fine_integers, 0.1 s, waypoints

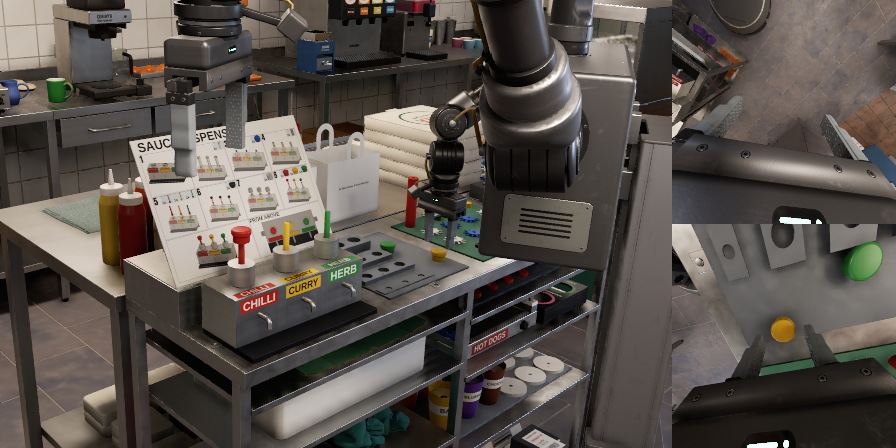R 302 -556 51, 0 0 -100, 87 -49 0, 55. L 387 501 523, 0 0 -100, 0 100 0, 110. Base. Camera 23 1252 746, 27 -90 -34, -95 -30 3
30150,-55566,5149,-27102,-15868,-53,5473,38664,50098,52297,-4,-31414,5,11000,0,0,0

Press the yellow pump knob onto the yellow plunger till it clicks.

29959,-55626,2949,-27187,-15780,-14,5473,38734,50139,52210,-16,-31419,0,11000,-3,-1,-9
